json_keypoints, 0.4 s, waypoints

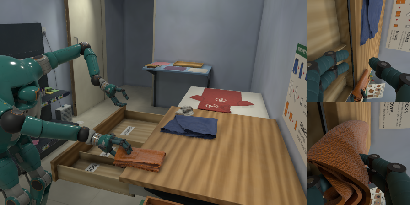R 764 -98 890, 98 0 -21, 21 -1 98, 5, tips 0 -18 143, 12 3 144, -12 4 144. L 568 319 978, 89 -15 -43, 42 -7 90, 32, tips 0 25 145, 12 -24 147, -12 -24 147. Base. Camera 1146 -1020 1476, -27 91 -33, 96 29 3
{"right": {"points": [646.4, -98.7, 915.5, 761.1, -98.3, 877.9, 766.3, -98.5, 902.1], "thumb": [0.0, -18.3, 143.2], "index": [11.5, 3.5, 143.6], "middle": [-11.5, 3.7, 143.8]}, "left": {"points": [461.2, 337.9, 1029.0, 579.0, 317.6, 1001.1, 557.2, 321.3, 954.4], "thumb": [0.0, 25.0, 145.4], "index": [11.5, -24.0, 146.6], "middle": [-11.5, -23.7, 146.9]}, "base": [0.0, 0.0, 0.000]}

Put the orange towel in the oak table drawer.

{"right": {"points": [647.0, -98.8, 932.0, 760.9, -97.5, 893.0, 765.8, -97.6, 912.4], "thumb": [0.0, 1.9, 134.3], "index": [11.5, -10.8, 137.2], "middle": [-11.5, -10.3, 137.8]}, "left": {"points": [462.6, 338.0, 1028.0, 580.4, 317.8, 1000.1, 558.5, 321.5, 953.2], "thumb": [0.0, 25.0, 145.5], "index": [11.5, -24.4, 146.4], "middle": [-11.5, -23.6, 147.0]}, "base": [0.2, 0.0, 0.000]}
